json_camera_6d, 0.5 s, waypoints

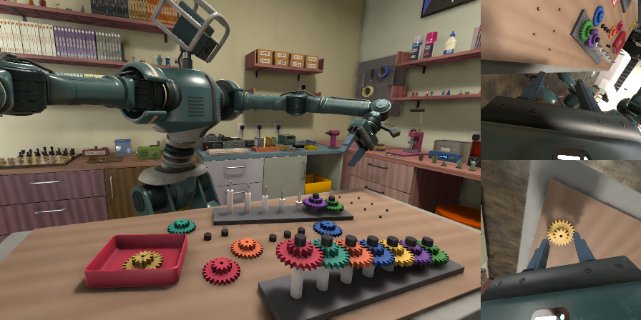R -256 181 192, -1 98 21, -81 -13 57, 46. L 362 -11 780, -61 78 -16, -65 -60 -46, 60. Base. Camera 278, 2 -98 -20
{"right": {"position": [-0.256, 0.181, 0.192], "rotation": [-0.587, 0.162, -0.793, -0.809, -0.130, 0.573], "gripper": 0.046}, "left": {"position": [0.362, -0.011, 0.780], "rotation": [0.454, 0.178, -0.873, -0.652, -0.602, -0.461], "gripper": 0.060}, "base": [0.000, 0.000, 0.000]}

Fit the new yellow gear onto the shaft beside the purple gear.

{"right": {"position": [-0.255, 0.199, 0.198], "rotation": [-0.587, 0.159, -0.794, -0.810, -0.128, 0.572], "gripper": 0.046}, "left": {"position": [0.362, -0.011, 0.780], "rotation": [0.453, 0.179, -0.873, -0.652, -0.602, -0.462], "gripper": 0.060}, "base": [0.000, 0.000, 0.001]}
